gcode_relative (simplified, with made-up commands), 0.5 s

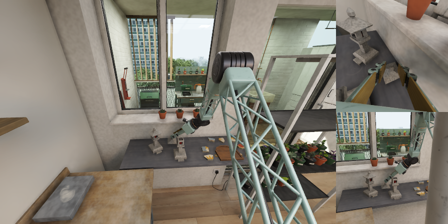R 945 107 99, 39 60 -70, 84 -54 0, 48. Camera 72 206 751, 90 -4 -43, -4 -100 0

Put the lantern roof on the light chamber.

G91 G1 X6.8 Y9.1 Z-21.9
